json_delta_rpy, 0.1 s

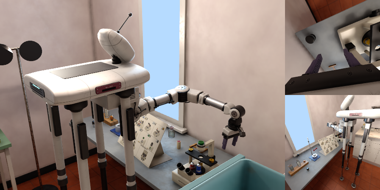R 655 -396 186, 0 16 -99, -99 15 3, 70. Base. Camera -634 -1249 1026, 58 75 -33, 78 -62 -3

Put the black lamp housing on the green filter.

{"arm": {"position": {"x": 20.2, "y": -7.6, "z": -15.7}, "rotation": {"roll": -0.4, "pitch": -0.4, "yaw": -4.5}}}
